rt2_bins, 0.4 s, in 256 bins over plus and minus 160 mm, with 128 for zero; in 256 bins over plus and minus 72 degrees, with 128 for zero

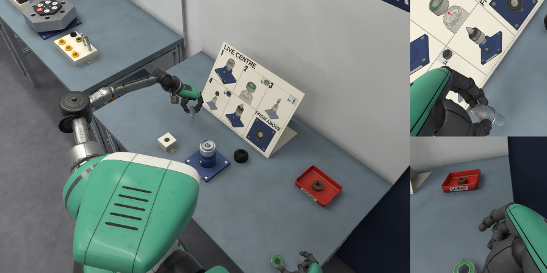R 386 -243 81, 12 74 -66, 98 -18 -1, 48, tips 15 4 124, 15 89 126, 6 44 74, -10 40 66, -21 39 59. L 563 426 106, 0 1 -100, -91 41 0, 18, tips 15 -29 124, 24 -61 125, 6 -62 125, -10 -43 56, -22 -42 51. Base. Camera -60 -335 1170, 42 46 -78, 74 -68 0

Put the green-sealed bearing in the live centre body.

0 114 128 121 130 127 130 129 128 128 128 128 128 128 128 128 128 128 128 128 128 128 128 128 128 128 128 128 128 248 128 128 128 128 128 128 128 128 128 128 128 128 128 128 128 128 128 128
